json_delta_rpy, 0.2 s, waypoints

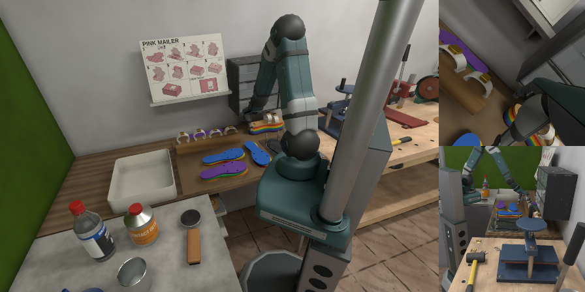R 394 -378 1036, 4 -12 -99, 69 -72 12, 72, tips 15 -12 123, 15 105 124, 6 44 74. Base. Camera -8 611 1581, 44 -72 -54, -87 -48 -6

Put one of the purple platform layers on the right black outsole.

{"arm": {"position": {"x": 119.6, "y": 31.6, "z": 0.0}, "rotation": {"roll": -5.6, "pitch": 6.0, "yaw": 20.0}, "thumb": {"thumb_x": 0.3, "thumb_y": 0.6, "thumb_z": -0.1}, "index": {"index_x": 0.0, "index_y": -0.6, "index_z": 0.2}, "middle": {"middle_x": 0.0, "middle_y": 0.1, "middle_z": 0.1}}, "base": {"forward": -0.2, "left": 0.0, "turn_left": 0.0}}
